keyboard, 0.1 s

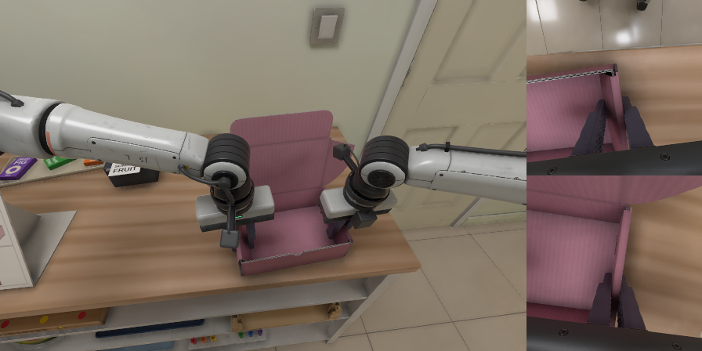R 168 483 298, -3 99 16, 98 0 19, 9. L -46 473 264, 1 100 8, -98 3 -19, 26. Base. Head 6 45. Camera 499, 0 70 71, 100 0 0

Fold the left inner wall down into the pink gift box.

R> x9 L> x9
